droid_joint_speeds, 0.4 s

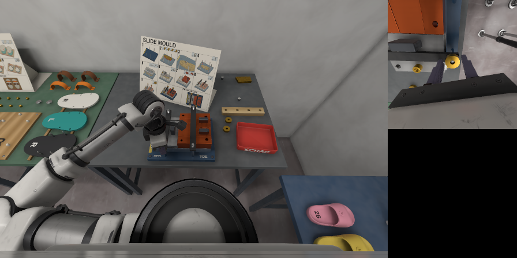R joints -91 82 87 139 -87 -98 -151, 538 122 84, 0 1 -100, -97 -25 -1, 43. Torso joints 647. Base. Head 0 54. Camera 243 0 609, 58 0 -81, 0 -100 0

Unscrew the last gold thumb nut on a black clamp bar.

[0.01, 0.05, 0.01, -0.01, -0.03, 0.03, 2.09, 0.61, -0.002, 0.000, 0.000, 0.000, 0.00, 0.00]
